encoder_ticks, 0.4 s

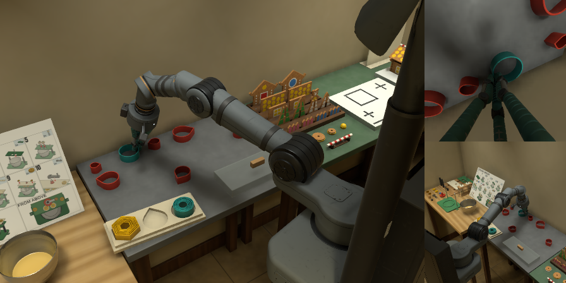R joints 2 -9 69 41 -15 58 -17, 826 75 25, 34 6 -94, -14 99 1, 6. Torso joints 722. Base. Camera -233 677 944, 59 -53 -61, -68 -73 -2
2072,1942,2836,2512,1883,2709,1857,6,722,0,0,2048

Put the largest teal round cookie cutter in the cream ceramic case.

2141,1843,2690,2825,1925,2510,1952,0,722,0,0,2048
